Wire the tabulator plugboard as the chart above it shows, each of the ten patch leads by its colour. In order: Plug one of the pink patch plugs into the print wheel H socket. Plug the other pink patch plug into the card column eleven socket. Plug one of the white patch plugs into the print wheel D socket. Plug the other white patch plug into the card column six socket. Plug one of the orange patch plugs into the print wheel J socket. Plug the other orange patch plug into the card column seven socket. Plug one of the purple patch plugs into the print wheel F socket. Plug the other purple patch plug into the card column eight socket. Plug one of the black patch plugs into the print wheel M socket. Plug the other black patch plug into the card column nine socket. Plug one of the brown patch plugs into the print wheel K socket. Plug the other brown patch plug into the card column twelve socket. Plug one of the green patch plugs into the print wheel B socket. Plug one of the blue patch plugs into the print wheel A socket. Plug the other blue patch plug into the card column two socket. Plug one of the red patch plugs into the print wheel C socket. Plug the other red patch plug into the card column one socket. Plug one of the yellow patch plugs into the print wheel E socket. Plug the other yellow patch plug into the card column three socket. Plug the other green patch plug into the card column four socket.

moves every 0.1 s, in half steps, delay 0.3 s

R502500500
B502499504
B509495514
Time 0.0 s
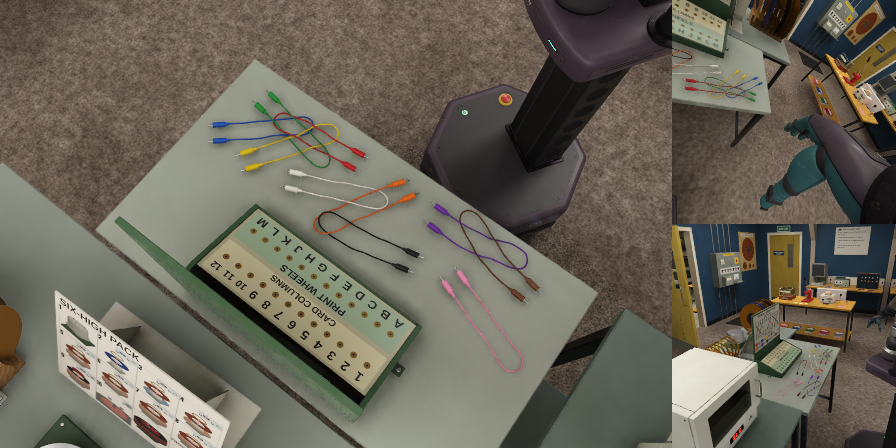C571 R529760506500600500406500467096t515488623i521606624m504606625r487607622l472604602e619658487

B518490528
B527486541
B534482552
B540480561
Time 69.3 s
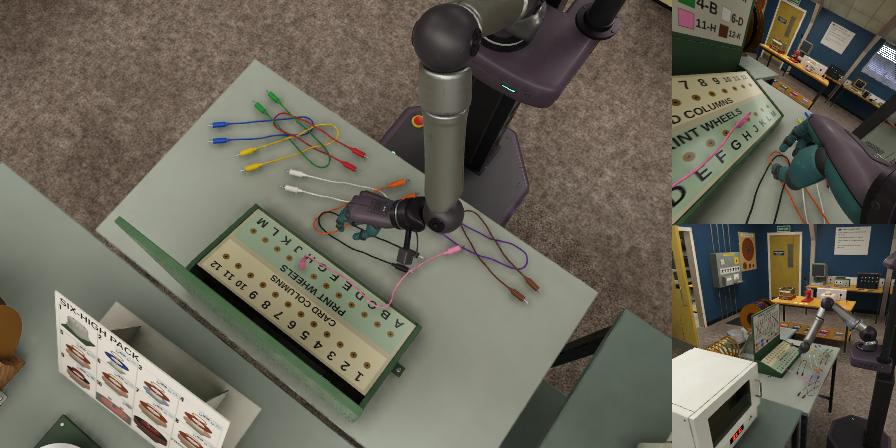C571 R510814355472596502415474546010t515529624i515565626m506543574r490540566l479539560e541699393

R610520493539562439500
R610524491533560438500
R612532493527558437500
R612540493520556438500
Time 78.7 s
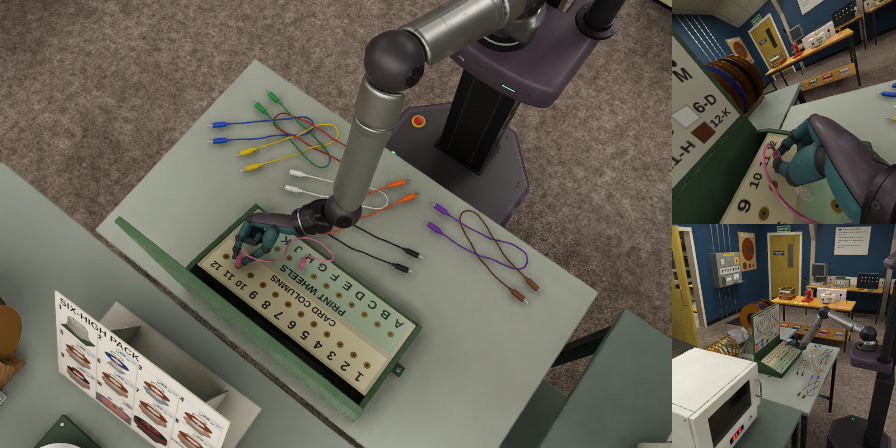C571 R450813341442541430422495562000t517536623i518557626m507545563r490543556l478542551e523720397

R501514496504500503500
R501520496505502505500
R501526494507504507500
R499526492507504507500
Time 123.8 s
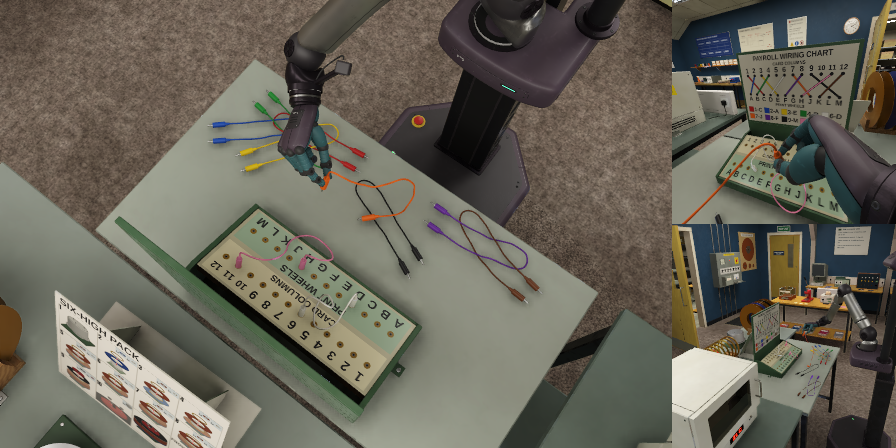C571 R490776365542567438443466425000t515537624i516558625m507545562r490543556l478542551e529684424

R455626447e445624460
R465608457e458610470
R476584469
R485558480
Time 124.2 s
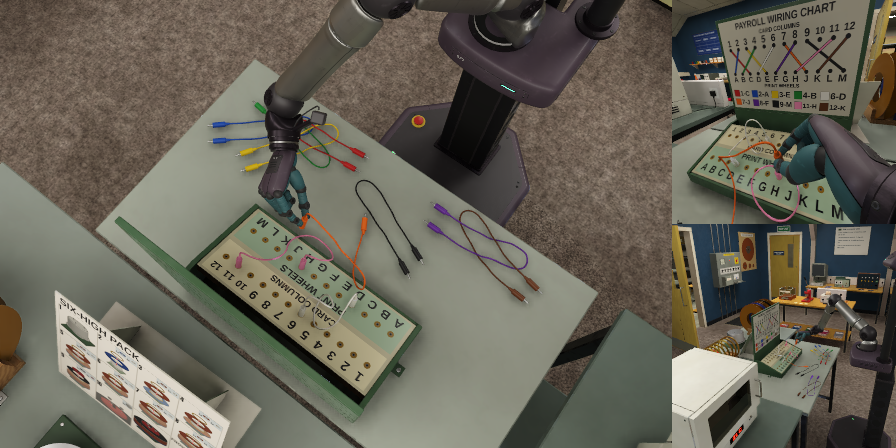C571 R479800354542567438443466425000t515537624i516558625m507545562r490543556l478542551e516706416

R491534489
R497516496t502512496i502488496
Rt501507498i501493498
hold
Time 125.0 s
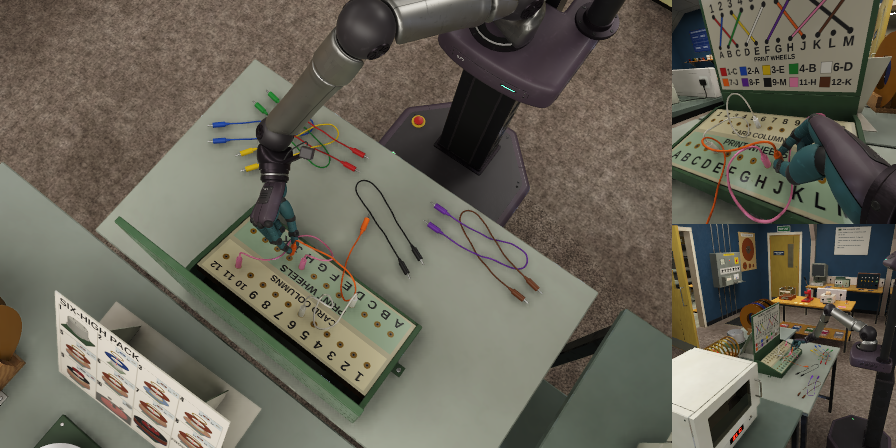C571 R475815348542567438443466425001t515536624i516559626m507545562r490543556l478542551e512718413

R502496500
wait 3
R500504500
R500508500
R498512500
R498512498
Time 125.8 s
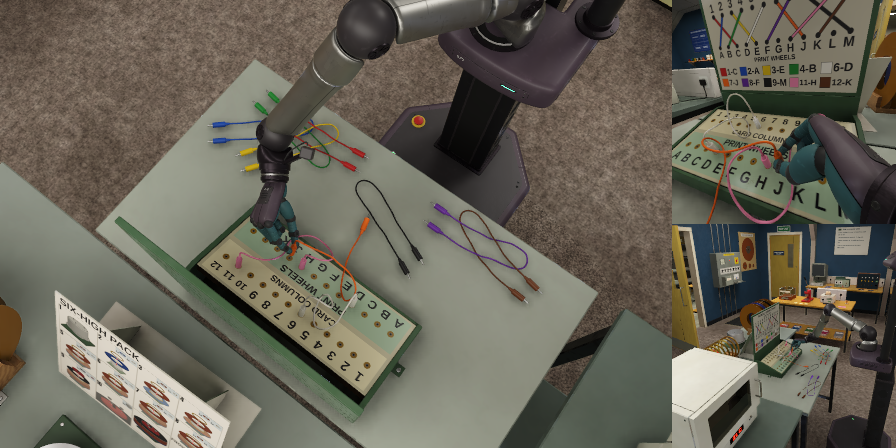C571 R475815348542567438443466425001t515536624i516559626m507545562r490543556l478542551e512718413

R498512498
R498510498
hold
hold
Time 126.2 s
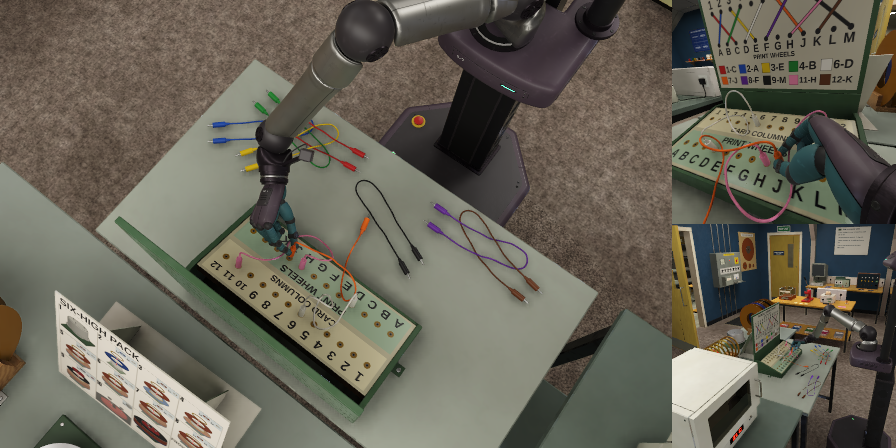C571 R474817347542567438443466425001t515536624i516559626m507545562r490543556l478542551e511720413

hold
R500504502t501510497i502490497
R497506504t501514495i502486495
R497510504498500502500t502517494i503483494
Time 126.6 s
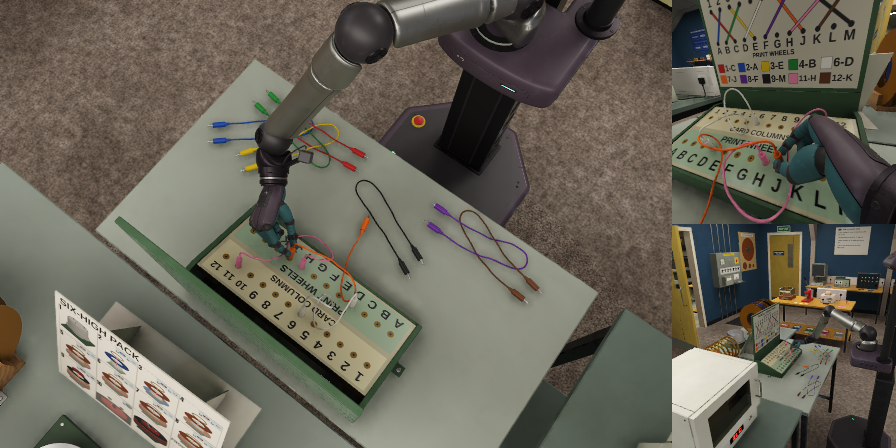C571 R474818347542567438443466425001t516536624i516558626m507545562r490543556l478542551e511721413

R497514504494500503500t501519493i503482493
R500516502491500505500t502520492i504480491
R500516502491500507500t502521491i504479490
hold
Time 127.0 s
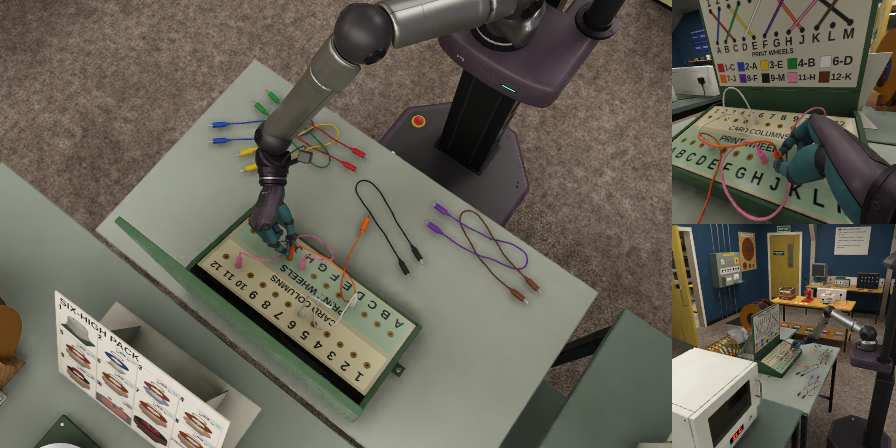C571 R473819347541566437443465426000t516537624i516558625m507545562r490543556l478542551e510723413

R500510500
hold
hold
hold
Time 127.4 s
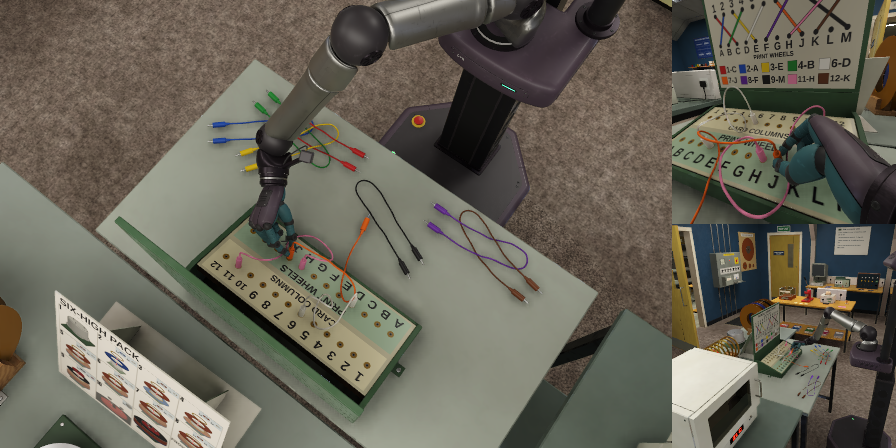C571 R473820348540564435445460427000t517537624i516557625m507545562r490543556l478542551e509725414

R502510500500500502500
R500514500495500505500
R500518500
R500518500495500505500
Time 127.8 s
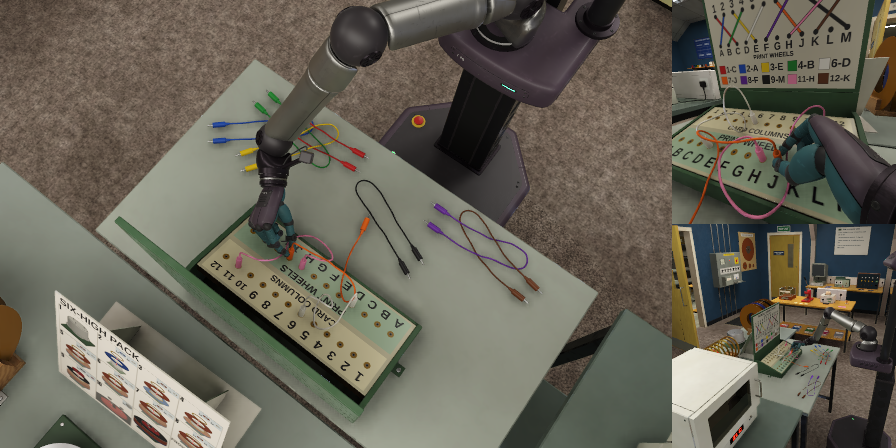C571 R473821347539564434445460427000t518537624i516557625m507545562r490543556l478542551e509726414

hold
hold
Rt499516494i503483493
R508502497500500500500t500510496i502486494m500500501
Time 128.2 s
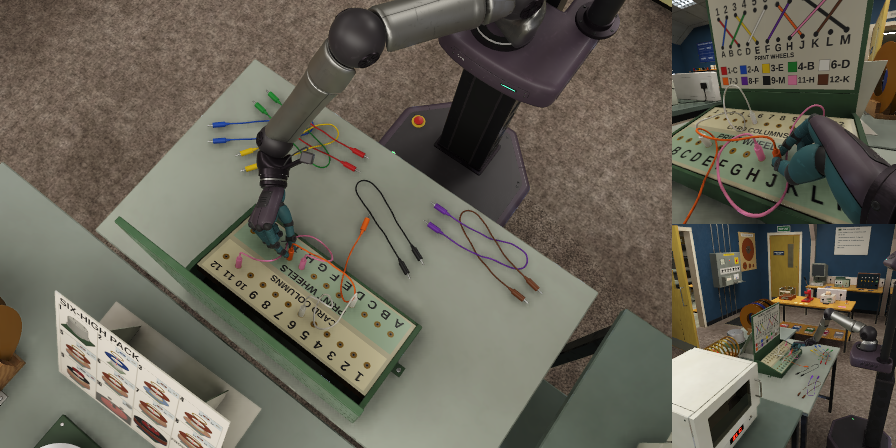C571 R472822347538563432446456428000t519540623i516556624m507545562r490543556l478542551e508728415

Rt501511496i503485494r500500501
R508502497t498496503i499506502m499499512r500498510l501497509
R508498497502500498500
R511490495509500493500t498498502
R509486495511500491500t500499500i500499499
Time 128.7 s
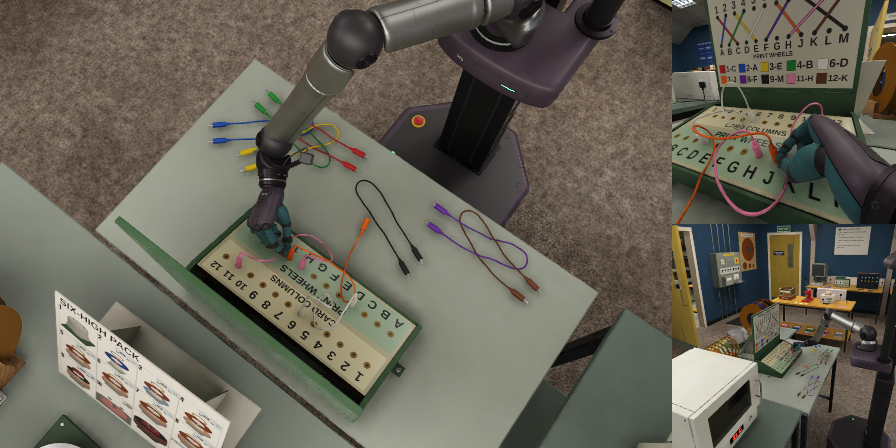C571 R472823348537563432446456429000t517545622i517554624m507545563r490542556l478542551e508729415

R507486495t502505498i501491497m500500499r500500499l500501499
R504490497t503504498i501492498r500500499
Rt503498500i500499500
Rt503491500i499505500m500500501r500500501l500500501
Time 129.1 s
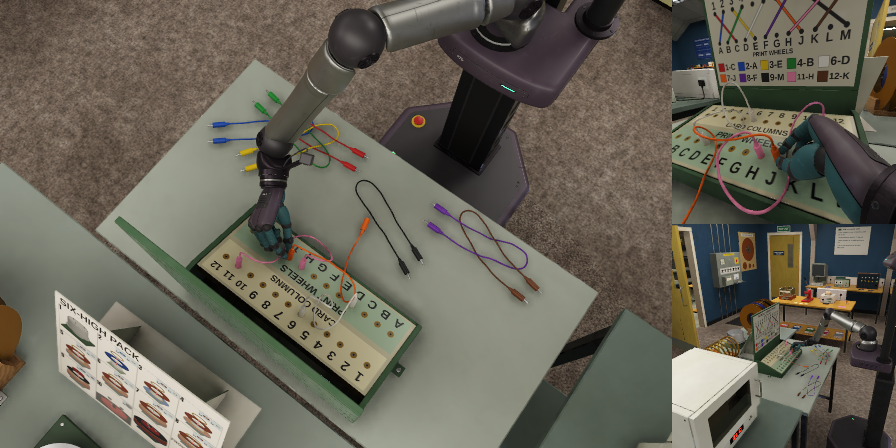C571 R472822347539565435444461427000t512541624i516559625m506544574r490541566l479539560e509726414

Rt503489501i499507500
Rt502489501i499507501
Rt501495501i500504501
Ri500501500
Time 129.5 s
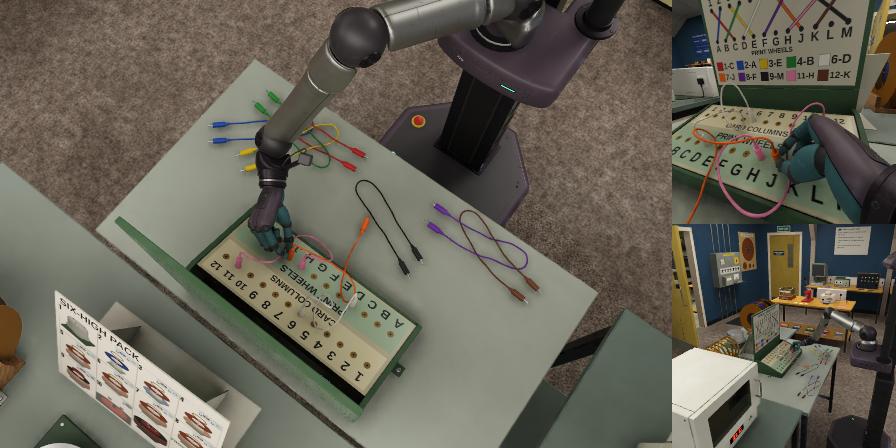C571 R473821347540565436444462427001t514535624i516560625m506544574r490541565l478540559e509725414

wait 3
R499492508
R496484518
R493468535
R497452552504500503500e508450513
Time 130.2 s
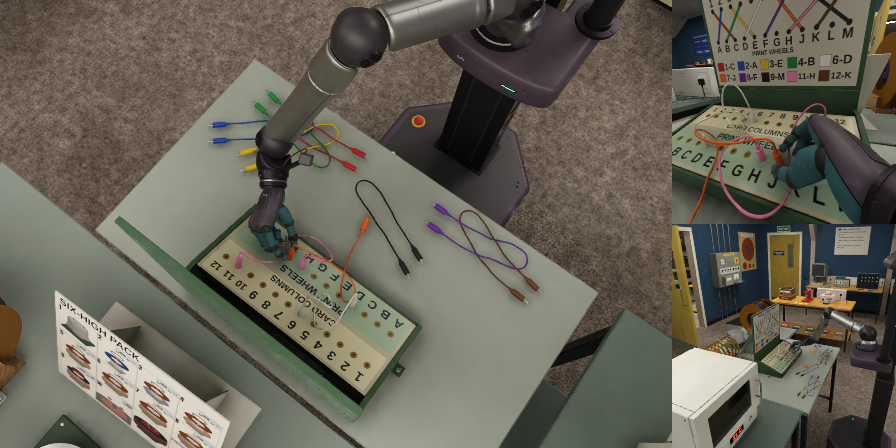C571 R473821347540565436444462427011t515528625i515564625m506544574r490541566l478540560e509725414

R513436566513498508500e523418509
R530424575522496513500e544388504
R550422575532494516500
R565424571538492519500
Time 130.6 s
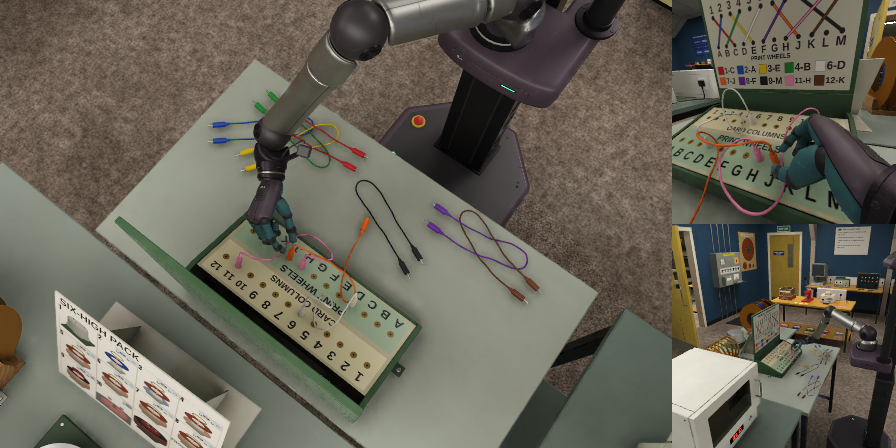C571 R472816353539566436444462426011t515528625i515564625m506544574r490541566l478540560e510718416

R576432563540490519500
R581442555540490519500
R577454545536490517500
R568464535528490514500
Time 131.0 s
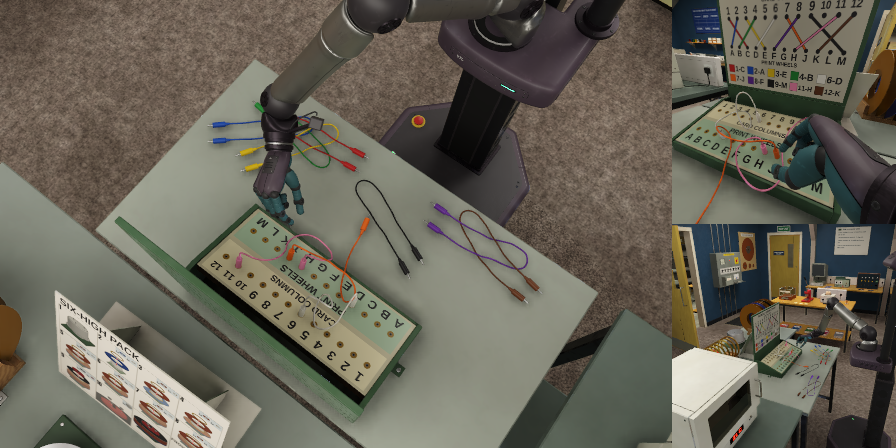C571 R479804365534580450449471419011t515528625i515564625m506544574r490541566l478540560e522696416

R551476525519492509500
R536484517512496504500
R521492511
hold
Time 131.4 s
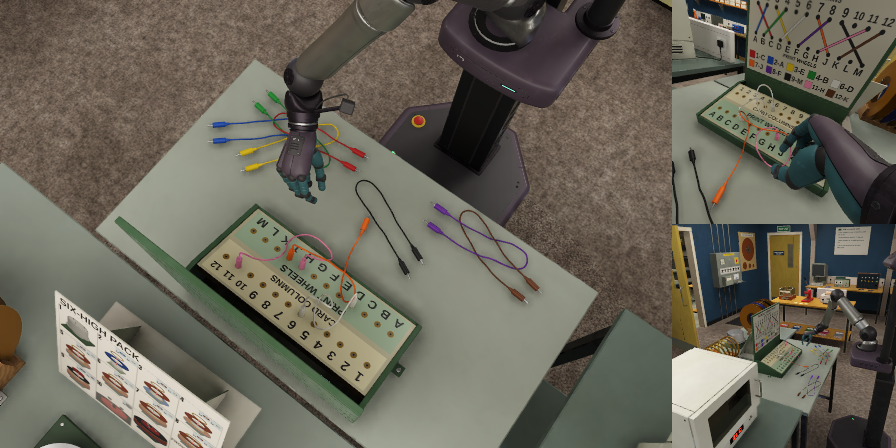C571 R491797373528590468456482412011t515528625i515564625m506544574r490541566l478540560e535683416

hold
hold
hold
B500504500
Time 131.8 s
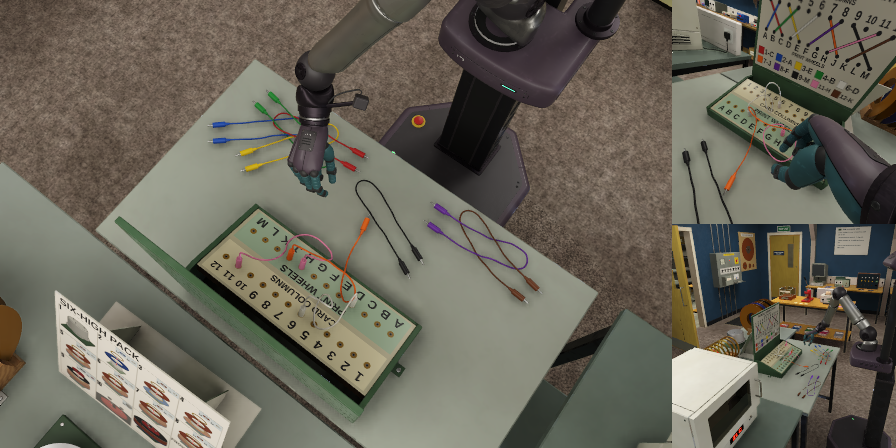C571 R494796374528592472457485411011t515528625i515564625m506544574r490541566l478540560e537681417

B500515500
B500531500
B500545500
B500554500
B500555501
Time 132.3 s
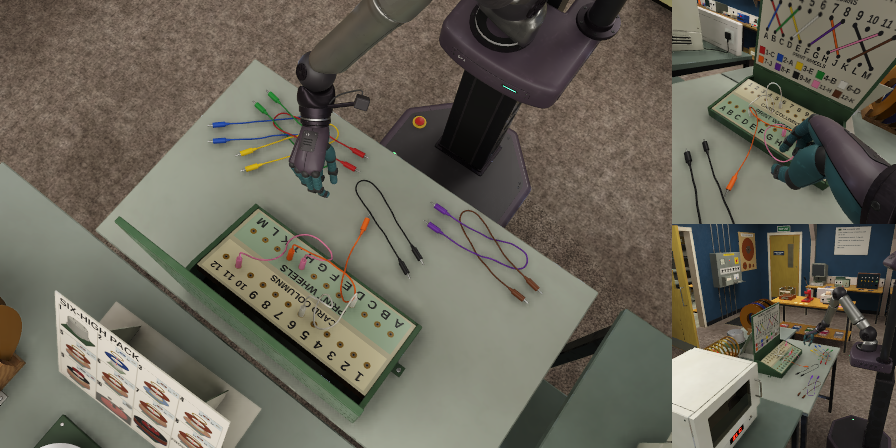C571 R497796373528592471457485411011t515528625i515564625m506544574r490541566l478540560e542681413

B499551501
B499541500
B500526500
B500510500
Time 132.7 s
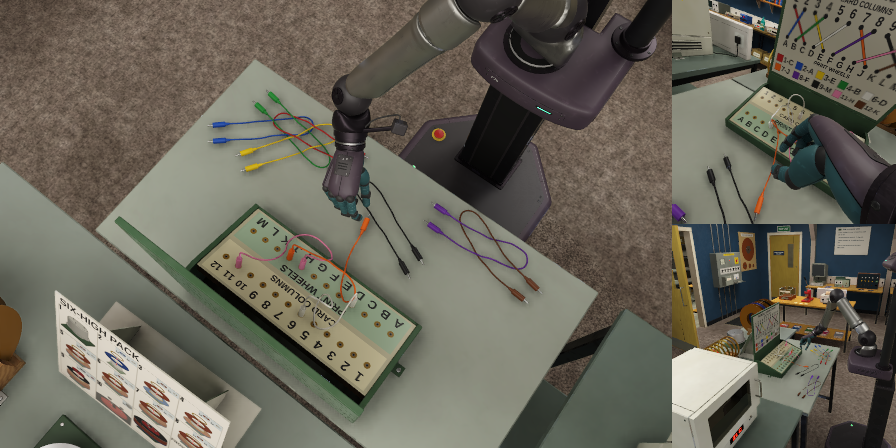C571 R517796357528592472457485411011t515528625i515564625m506544574r490541566l478540560e561681399

hold
hold
hold
hold
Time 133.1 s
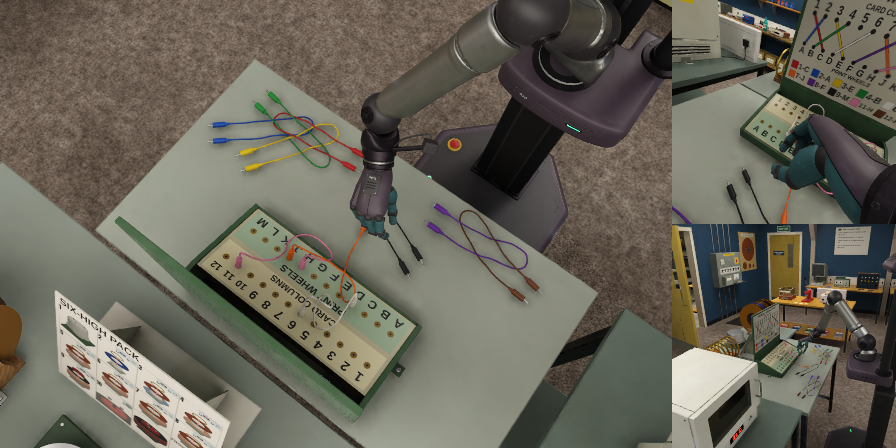C571 R524796352528592472457485411011t515528625i515564625m506544574r490541566l478540560e567681395

hold
hold
hold
R499500504502506500500
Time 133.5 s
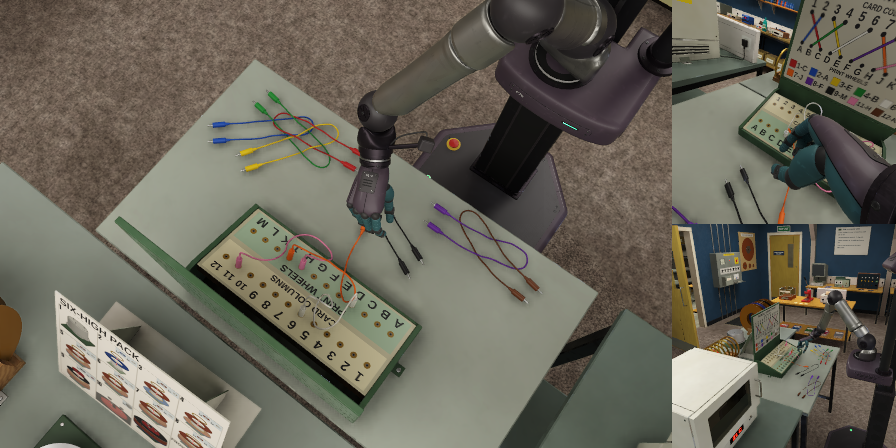C571 R524796352528592472457485411011t515528625i515564625m506544574r490541566l478540560e567681395

R499502504506514499500
R499506506514530498500
R499508506521544497500
R497510508527562494500
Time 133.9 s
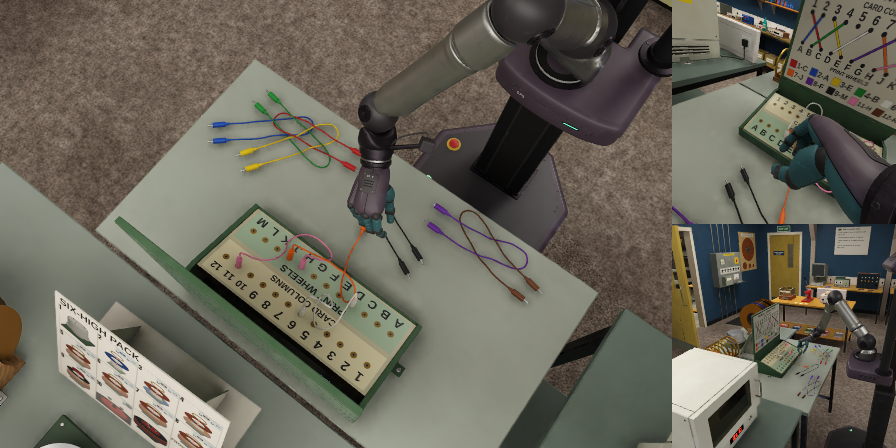C571 R524796353527592472456486411011t515528625i515564625m506544574r490541566l478540560e567680395

R497512510532574488500
R494514511534580484500
R494516511533582482500
R494516511528576484500e542496473
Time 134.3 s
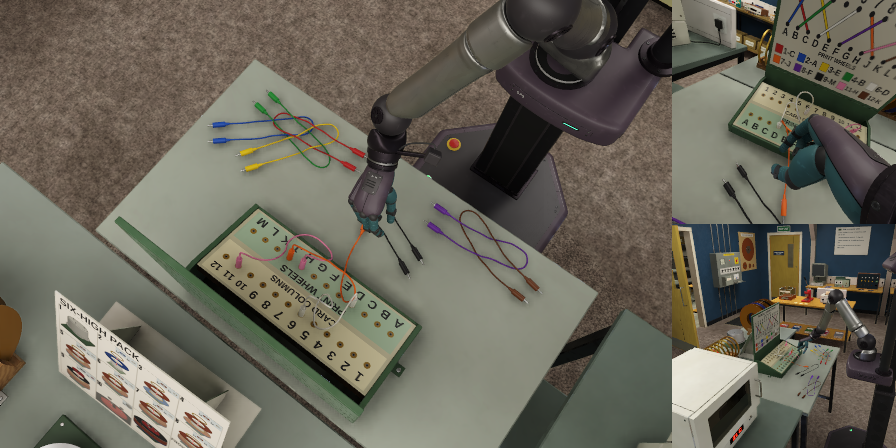C571 R523798353523594476434497425011t515528625i515564625m506544574r490541566l478540560e575676393

R493514509524566487500e549510448
R491512509520558489500e566528418
R491516509520560489500
R490520511522566487500
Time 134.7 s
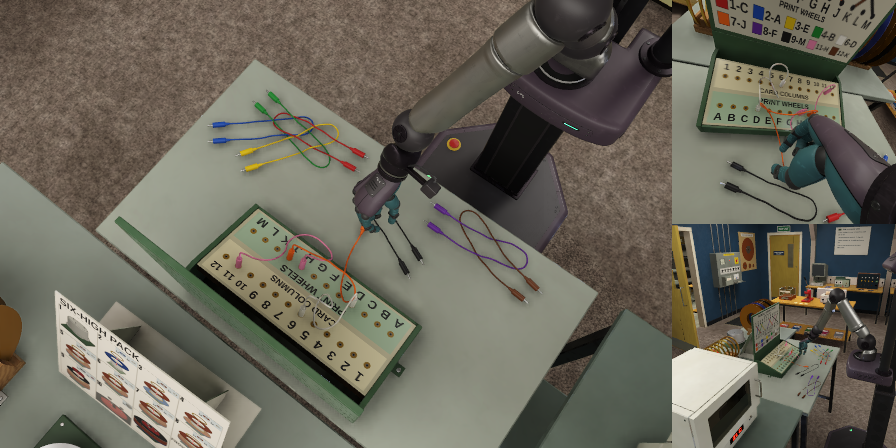C571 R523801355525595483409517462011t515528625i515564625m506544574r490541566l478540560e583675389

R490524515524572487500
R485530520528580490500
R483540524537580495500
R481550524552570503500
